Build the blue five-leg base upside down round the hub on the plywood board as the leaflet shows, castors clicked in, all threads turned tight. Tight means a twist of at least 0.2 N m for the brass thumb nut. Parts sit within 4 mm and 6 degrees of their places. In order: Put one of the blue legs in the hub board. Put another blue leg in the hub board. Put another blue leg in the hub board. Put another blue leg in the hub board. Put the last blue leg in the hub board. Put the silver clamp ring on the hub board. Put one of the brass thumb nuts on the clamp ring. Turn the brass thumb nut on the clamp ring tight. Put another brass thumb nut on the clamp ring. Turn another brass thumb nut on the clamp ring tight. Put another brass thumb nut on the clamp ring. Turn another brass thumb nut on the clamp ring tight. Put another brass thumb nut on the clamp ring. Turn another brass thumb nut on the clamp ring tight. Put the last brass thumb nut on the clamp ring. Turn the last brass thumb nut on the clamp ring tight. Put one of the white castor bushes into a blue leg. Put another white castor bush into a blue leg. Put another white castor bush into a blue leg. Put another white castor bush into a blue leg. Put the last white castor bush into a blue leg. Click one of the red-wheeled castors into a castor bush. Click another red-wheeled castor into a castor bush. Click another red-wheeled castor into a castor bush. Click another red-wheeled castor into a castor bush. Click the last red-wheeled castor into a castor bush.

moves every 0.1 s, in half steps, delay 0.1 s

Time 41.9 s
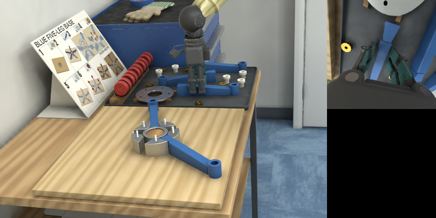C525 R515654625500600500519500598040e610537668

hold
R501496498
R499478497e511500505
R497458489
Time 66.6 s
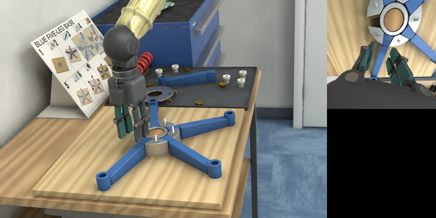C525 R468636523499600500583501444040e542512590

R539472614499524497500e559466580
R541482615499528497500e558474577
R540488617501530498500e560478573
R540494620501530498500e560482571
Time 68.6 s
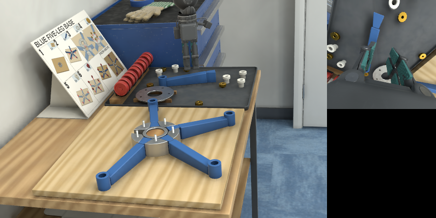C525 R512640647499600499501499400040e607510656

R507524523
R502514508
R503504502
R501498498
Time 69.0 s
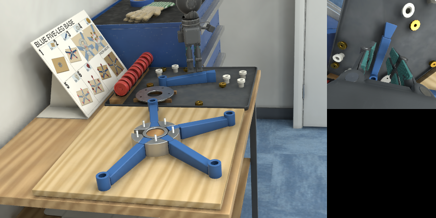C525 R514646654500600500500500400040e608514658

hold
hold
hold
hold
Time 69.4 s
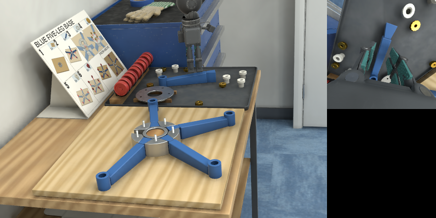C525 R514646654500600500500500400040e608514658

hold
R499498497
R500498496
hold
hold
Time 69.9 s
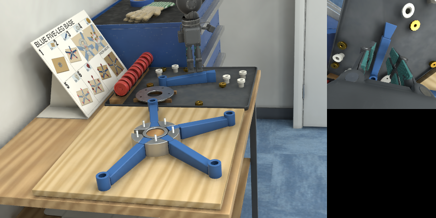C525 R514646653500600500500500400040e608513658

hold
R500508496
R502518494
R500530496
R501536498e488520504
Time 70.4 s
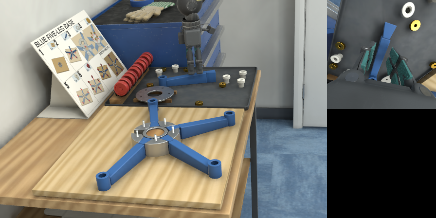C525 R514648653500600500500500400040e607514658

R501532498
R501522498
R501510498
hold
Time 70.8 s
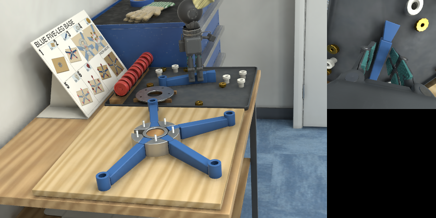C525 R514655653500600500500500400040e604517658

hold
R500498500500500500460
hold
hold
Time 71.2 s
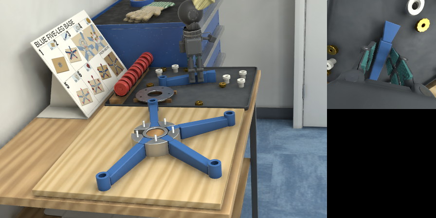C525 R514655653500600500500500400040e604518658

hold
R499494497
R499478497
R496458491
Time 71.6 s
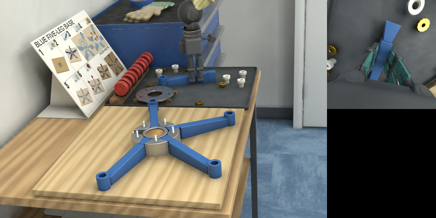C525 R514655653500600500500500400025e604517658

R484446469
R470444443500502500500e484466476
R453448416500504500500e463466465
R445454399500506500500e445464451
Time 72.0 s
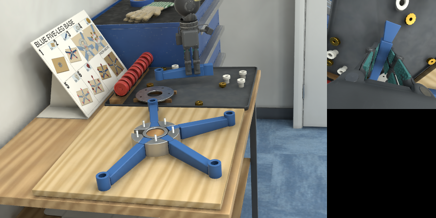C525 R511645646500600500499500400025e604511655

R442458393500508500500e438466444
R442460390500508500500e437470442
R440460389499510502500e437472439
R438464388499510502500e436474436
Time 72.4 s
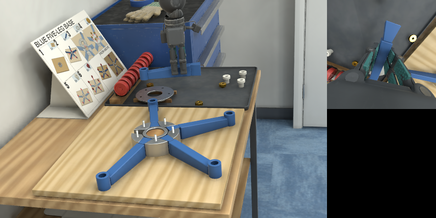C525 R498636624500600501494501400025e590504643

R438468388499508502500e437478432
R438470388499508502500e438482430
R438472388497510501500e439488428
R438474388500510500500e438492426
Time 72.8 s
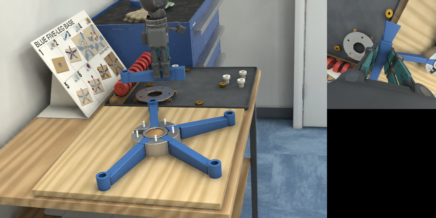C525 R485629600500600500487500401025e576499628

R438480388500510500500
R438486388499510502500
R439494386499508502500
R439502386499508502500e438516418
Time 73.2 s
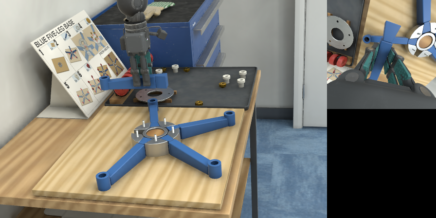C525 R471625576501600500479500402025e562497611

R438518388499508502500e437530420
R442534397499506502500e439538421
R457550418e446544435
R470556446501502503500e459542456
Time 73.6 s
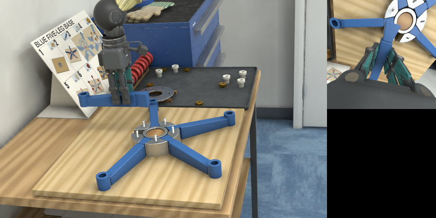C525 R458628552501600500474500404025e548503593

R484550473
R495536492
R500518500
hold
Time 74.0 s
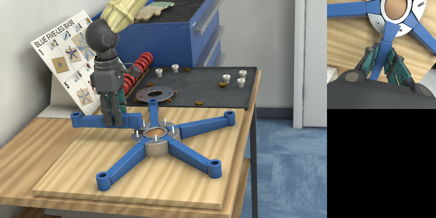C525 R454639544500600500473500404025e541511586

hold
hold
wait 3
R501498503
hold
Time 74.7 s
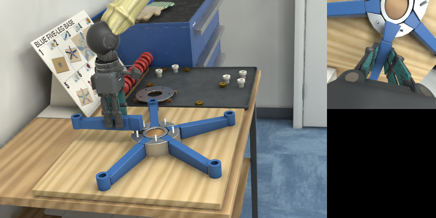C525 R454640544500600500473500404025e541511586

hold
hold
hold
R499500497500498500500
R500502496
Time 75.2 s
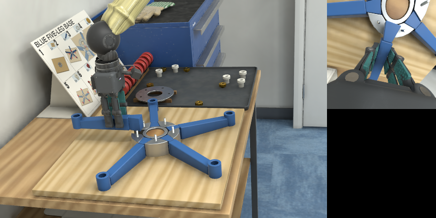C525 R454640544500600500473500404025e541511586

R500506496500498500500
R499508497
R500508500
R502510501
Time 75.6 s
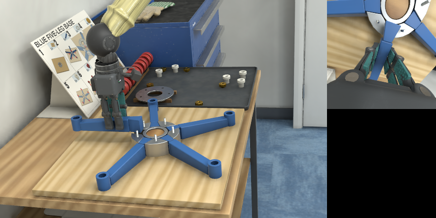C525 R454641544500600500474500403025e540512586

R503510499
R500510500
R500510500
R500510500
